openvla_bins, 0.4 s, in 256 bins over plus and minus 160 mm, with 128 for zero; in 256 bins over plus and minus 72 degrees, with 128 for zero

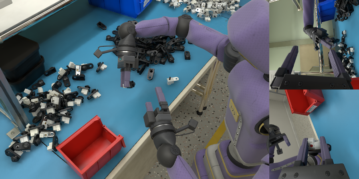R -33 -19 887, -5 100 -1, -36 -1 93, 24. L 57 28 780, -18 -80 57, -32 59 74, 68. Camera 791, 0 -66 -75

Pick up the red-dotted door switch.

167 119 75 74 132 128 0 126 117 136 128 128 128 255
